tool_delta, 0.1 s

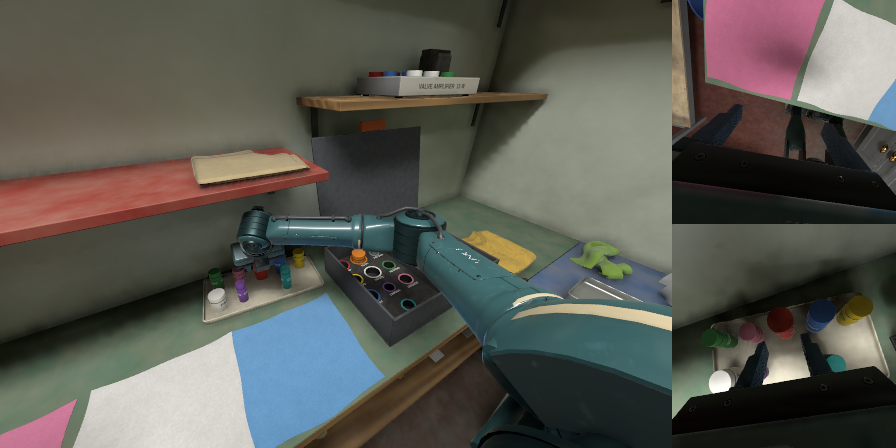R -204 415 507, -24 82 52, 91 0 42, 46. L -390 288 15, 0 100 0, 84 0 55, 110. Base. Head -33 30. Camera 497, 0 50 87, 100 0 0

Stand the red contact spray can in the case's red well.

R508500506500500500500 L500500500 E500501
